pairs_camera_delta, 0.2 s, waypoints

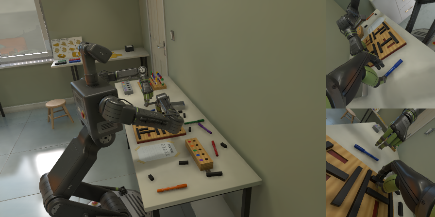R -21 32 1816, 13 76 63, -24 -59 77, 10, tips 15 34 125, 23 59 126, 7 59 125, -10 43 56, -22 42 50. L -122 -51 1909, 7 91 42, -26 -39 88, 27, tips 15 -26 124, 24 -68 126, 7 -68 126, -10 -40 66, -22 -39 59. Base. Camera 832, -7 -90 -42

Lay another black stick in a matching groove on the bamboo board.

R: position x=-2 y=+2 z=+1 rotation rx=-0.1 ry=-0.4 rz=+0.7 grip=-10 thumb thumb_x=+2 thumb_y=+18 thumb_z=-7 index index_x=-2 index_y=-11 index_z=-4 middle middle_x=-1 middle_y=-8 middle_z=-4 ring ring_x=+0 ring_y=-1 ring_z=+0 little little_x=+1 little_y=-1 little_z=+0 | L: position x=+0 y=+0 z=+0 grip=+1 thumb thumb_x=-1 thumb_y=+0 thumb_z=+0 index index_x=+0 index_y=+0 index_z=+0 middle middle_x=+0 middle_y=+0 middle_z=+0 ring ring_x=+0 ring_y=+0 ring_z=+0 little little_x=+0 little_y=+0 little_z=+0 | base forward=+0 left=+0 turn_left=+0.0
